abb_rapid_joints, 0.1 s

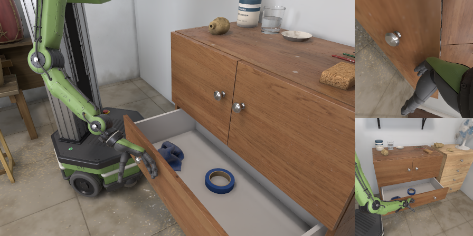R joints -12 24 63 -1 -33, 386 -433 104, 33 -64 -70, 85 52 -8, 96, tips 15 -12 123, 21 104 125, 2 98 128, -12 107 122. Torso joints 522. Camera 685 -1043 759, -21 82 -53, 97 25 0
MoveAbsJ [-11.7,24.0,62.8,-1.4,-33.5], vmax, fine, tool0;
g_MoveTo 96.0;
Set_thumb [14.8,-11.8,122.8];
Set_index [21.1,104.1,124.8];
Set_middle [1.9,98.4,127.7];
Set_ring [-12.4,106.6,121.9];
Set_torso [522.2];

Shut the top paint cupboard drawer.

MoveAbsJ [-7.9,20.7,63.6,-6.6,-37.0], vmax, fine, tool0;
Set_thumb [14.9,-11.9,122.8];
Set_index [21.2,105.8,124.1];
Set_middle [4.3,107.7,124.8];
Set_ring [-12.3,106.6,121.9];
